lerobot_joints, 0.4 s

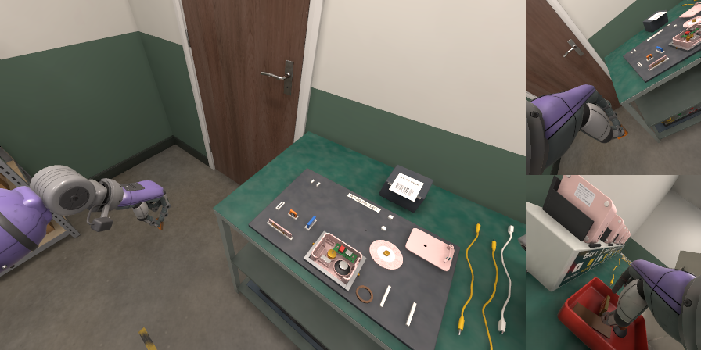R joints 49 54 -59 39 24 -76 116, 321 -703 51, -14 -29 -95, -38 -86 33, 26, tips 15 18 125, 15 75 125, 6 44 74, -10 40 66. L joints 20 66 -24 111 64 -49 -3, 415 293 141, 1 0 -100, -86 51 -1, 0, tips 21 -35 125, 21 -48 121, 6 -44 74, -10 -40 66. Torso joints 524. Base. Head 5 45. Camera 104 6 623, 71 6 -70, 8 -100 0
{"right_j1.pos": 49.3, "right_j2.pos": 54.4, "right_j3.pos": -58.9, "right_j4.pos": 39.0, "right_j5.pos": 24.1, "right_j6.pos": -76.1, "right_j7.pos": 116.2, "right_grip.pos": 28, "right_thumb_x.pos": 15.1, "right_thumb_y.pos": 18.1, "right_thumb_z.pos": 124.6, "right_index_x.pos": 15.1, "right_index_y.pos": 75.2, "right_index_z.pos": 125.0, "right_middle_x.pos": 6.4, "right_middle_y.pos": 43.9, "right_middle_z.pos": 73.9, "right_ring_x.pos": -9.9, "right_ring_y.pos": 40.2, "right_ring_z.pos": 65.8, "left_j1.pos": 20.2, "left_j2.pos": 65.8, "left_j3.pos": -23.6, "left_j4.pos": 110.5, "left_j5.pos": 64.4, "left_j6.pos": -49.2, "left_j7.pos": -2.7, "left_grip.pos": 0, "left_thumb_x.pos": 20.6, "left_thumb_y.pos": -35.1, "left_thumb_z.pos": 124.8, "left_index_x.pos": 21.0, "left_index_y.pos": -48.5, "left_index_z.pos": 121.0, "left_middle_x.pos": 6.5, "left_middle_y.pos": -44.0, "left_middle_z.pos": 73.8, "left_ring_x.pos": -10.1, "left_ring_y.pos": -40.3, "left_ring_z.pos": 66.3, "t1.pos": 524.2, "forward.pos": 0.0, "left.pos": 0.0, "turn_left.pos": 0.0, "pan.pos": 4.6, "tilt.pos": 44.7}

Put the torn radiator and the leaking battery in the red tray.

{"right_j1.pos": 50.1, "right_j2.pos": 64.5, "right_j3.pos": -58.3, "right_j4.pos": 69.9, "right_j5.pos": 26.2, "right_j6.pos": -95.3, "right_j7.pos": 119.5, "right_grip.pos": 28, "right_thumb_x.pos": 15.2, "right_thumb_y.pos": 17.7, "right_thumb_z.pos": 124.8, "right_index_x.pos": 15.1, "right_index_y.pos": 75.1, "right_index_z.pos": 125.0, "right_middle_x.pos": 5.7, "right_middle_y.pos": 44.1, "right_middle_z.pos": 73.4, "right_ring_x.pos": -9.9, "right_ring_y.pos": 40.3, "right_ring_z.pos": 65.1, "left_j1.pos": 16.9, "left_j2.pos": 68.6, "left_j3.pos": -19.2, "left_j4.pos": 101.5, "left_j5.pos": 73.8, "left_j6.pos": -39.3, "left_j7.pos": -11.7, "left_grip.pos": 0, "left_thumb_x.pos": 21.3, "left_thumb_y.pos": -39.0, "left_thumb_z.pos": 123.7, "left_index_x.pos": 20.5, "left_index_y.pos": -45.3, "left_index_z.pos": 119.4, "left_middle_x.pos": 6.4, "left_middle_y.pos": -44.0, "left_middle_z.pos": 73.9, "left_ring_x.pos": -10.2, "left_ring_y.pos": -40.3, "left_ring_z.pos": 66.4, "t1.pos": 523.5, "forward.pos": 0.0, "left.pos": -0.1, "turn_left.pos": 0.0, "pan.pos": 4.6, "tilt.pos": 44.8}
